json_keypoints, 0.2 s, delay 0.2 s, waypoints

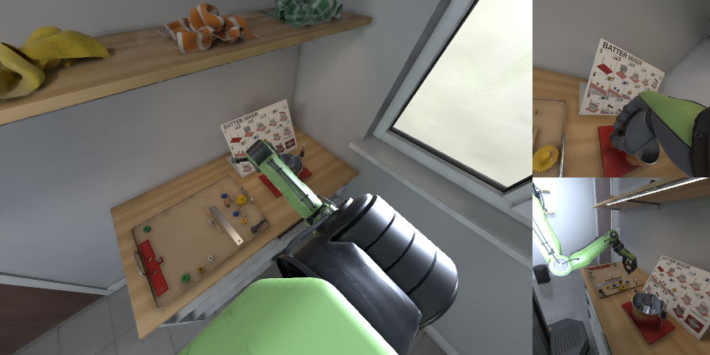R 509 -353 215, 1 -3 -100, 76 -65 2, 10, tips 16 33 124, 25 58 126, 6 58 125, -10 44 56. Base. Head -41 53. Camera 107 -49 800, 46 -40 -80, -65 -76 0
{"arm": {"points": [507.8, -349.4, 335.2, 497.3, -342.9, 214.9, 520.1, -362.6, 215.6], "thumb": [15.7, 33.0, 124.0], "index": [24.8, 58.1, 125.5], "middle": [6.0, 58.2, 124.9], "ring": [-9.9, 43.5, 55.5]}, "base": [0.0, 0.0, 0.000], "head": [-0.713, 0.919]}

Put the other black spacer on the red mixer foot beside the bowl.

{"arm": {"points": [511.5, -405.3, 374.6, 506.7, -399.7, 254.4, 517.7, -416.4, 254.8], "thumb": [17.4, 49.3, 118.4], "index": [22.4, 48.5, 121.9], "middle": [5.7, 51.2, 121.9], "ring": [-9.9, 43.6, 55.5]}, "head": [-0.711, 0.919]}
